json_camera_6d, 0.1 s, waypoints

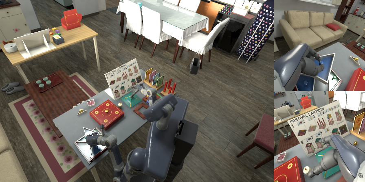R -52 6 1518, -80 42 43, -1 -72 69, 96, tips 15 -12 123, 21 106 124, 4 106 125, -13 107 122, -28 104 102. L -345 332 1229, -32 -5 95, 92 -24 30, 2, tips 15 -35 124, 16 -59 125, 6 -45 63, -10 -43 56, -22 -42 51. Base. Camera 1315, 5 -69 -73
{"right": {"position": [-0.052, 0.006, 1.518], "rotation": [-0.602, -0.547, -0.582, -0.011, -0.723, 0.691], "gripper": 0.096, "thumb": [0.015, -0.012, 0.123], "index": [0.021, 0.106, 0.124], "middle": [0.004, 0.106, 0.125], "ring": [-0.013, 0.107, 0.122], "little": [-0.028, 0.104, 0.102]}, "left": {"position": [-0.345, 0.332, 1.229], "rotation": [-0.214, -0.969, -0.125, 0.924, -0.242, 0.296], "gripper": 0.002, "thumb": [0.015, -0.035, 0.124], "index": [0.016, -0.059, 0.125], "middle": [0.006, -0.045, 0.063], "ring": [-0.010, -0.043, 0.056], "little": [-0.022, -0.042, 0.051]}, "base": [0.000, 0.000, 0.000]}

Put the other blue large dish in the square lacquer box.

{"right": {"position": [-0.052, 0.006, 1.519], "rotation": [-0.599, -0.548, -0.584, -0.009, -0.725, 0.689], "gripper": 0.096, "thumb": [0.015, -0.012, 0.123], "index": [0.021, 0.106, 0.124], "middle": [0.004, 0.106, 0.125], "ring": [-0.013, 0.107, 0.122], "little": [-0.028, 0.104, 0.102]}, "left": {"position": [-0.370, 0.376, 1.247], "rotation": [-0.308, -0.938, -0.160, 0.853, -0.347, 0.390], "gripper": 0.000, "thumb": [0.017, -0.050, 0.118], "index": [0.019, -0.044, 0.119], "middle": [0.006, -0.045, 0.063], "ring": [-0.011, -0.044, 0.055], "little": [-0.022, -0.042, 0.051]}, "base": [0.000, 0.001, 0.000]}
